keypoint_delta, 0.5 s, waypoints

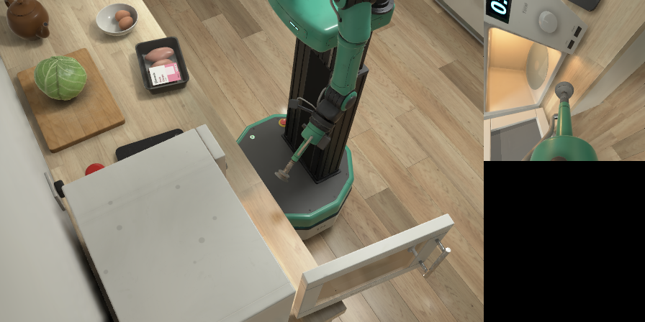R 111 1275 741, -55 65 -53, 15 70 70, 40. Camera 1404, 0 85 53, 100 0 0

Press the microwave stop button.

R417573510455479534455478535
